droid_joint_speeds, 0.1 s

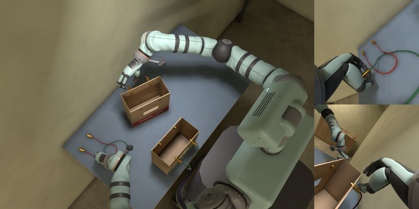R joints 76 29 -42 65 124 -71 -17, 592 33 212, -8 41 -91, 28 88 37, 32, tips 13 17 104, 18 61 105, 3 62 105. L joints 46 69 -54 110 56 -79 99, 516 309 27, 0 1 -100, -96 -27 0, 2, tips 15 -28 90, 15 -49 91, 5 -37 55. Torso joints 232. Base. Camera 172 406 1310, 23 -31 -92, -80 -60 0

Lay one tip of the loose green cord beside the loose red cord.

[0.00, 0.00, 0.00, 0.00, 0.00, 0.00, 0.00, 0.60, 0.000, 0.000, 0.000, 0.000, 0.000, 0.000, 0.000, 0.000, 0.000, 0.05, 0.09, -0.01, -0.13, 0.05, 0.67, -0.97, 1.00, 0.000, 0.000, 0.000, -0.005, 0.009, 0.001, 0.000, -0.005, -0.014, 0.000, 0.000, 0.000, 0.00]
